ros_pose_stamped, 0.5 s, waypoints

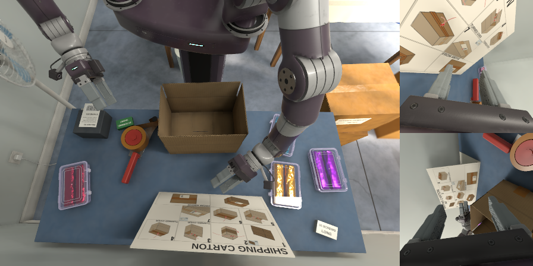R 381 -143 324, 53 60 -59, -54 -30 -79, 81. L 499 255 164, 73 -58 -36, -7 -59 81, 51. Base. Camera 565 219 825, -32 -12 -94, -29 96 -2
right_pose: {position: {x: 0.3806, y: -0.1427, z: 0.3236}, orientation: {x: -0.797, y: 0.402, z: -0.115, w: 0.436}}
right_gripper: {position: 0.0806}
left_pose: {position: {x: 0.4987, y: 0.2551, z: 0.1641}, orientation: {x: 0.812, y: 0.151, z: 0.367, w: 0.429}}
left_gripper: {position: 0.0512}
base: {forward: 0.0000, left: 0.0000, turn_left: 0.000}

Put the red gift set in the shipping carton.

right_pose: {position: {x: 0.3797, y: -0.1438, z: 0.3238}, orientation: {x: -0.796, y: 0.402, z: -0.115, w: 0.437}}
left_pose: {position: {x: 0.4977, y: 0.2542, z: 0.1648}, orientation: {x: 0.811, y: 0.151, z: 0.368, w: 0.428}}
base: {forward: 0.0664, left: -0.0733, turn_left: -0.293}
